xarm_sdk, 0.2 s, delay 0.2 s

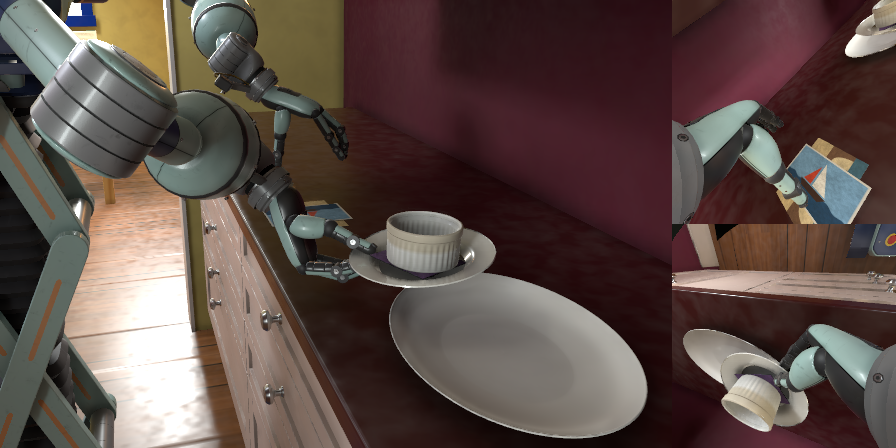R 474 -384 78, 82 -57 -5, -9 -5 -99, 0, tips 16 40 125, 19 54 125, 4 54 125, -12 51 120. L 505 7 108, 17 -7 -98, -89 41 -18, 96, tips 15 12 123, 21 -106 124, 4 -107 125, -13 -107 122. Camera 213 -1112 386, 28 90 -33, 96 -29 0
right.set_servo_cartesian([473.7, -383.6, 78.1, -92.6, -5.5, -124.5])
right.set_gripper_position(0)
right.move_thumb(16.3, 40.1, 124.9)
right.move_index(19.5, 53.7, 124.8)
right.move_middle(4.3, 54.5, 125.4)
right.move_ring(-11.8, 51.0, 119.9)
left.set_servo_cartesian([505.1, 6.8, 108.4, -169.5, 0.5, -114.7])
left.set_gripper_position(850)
left.move_thumb(15.0, 12.5, 122.9)
left.move_index(21.3, -105.9, 124.1)
left.move_middle(3.6, -106.7, 125.4)
left.move_ring(-12.6, -107.0, 121.5)

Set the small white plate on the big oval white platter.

right.set_servo_cartesian([500.7, -408.7, 79.9, -92.7, -5.4, -136.6])
right.move_thumb(14.7, 72.1, 108.9)
right.move_index(19.6, 38.6, 117.8)
right.move_middle(4.8, 40.6, 118.5)
right.move_ring(-11.8, 50.8, 119.8)
left.set_servo_cartesian([504.7, 7.0, 108.5, -169.5, 0.4, -114.7])
left.move_thumb(15.1, 11.6, 123.7)
left.move_index(21.2, -105.5, 124.7)
left.move_middle(3.7, -106.8, 125.4)
left.move_ring(-12.5, -106.4, 121.4)
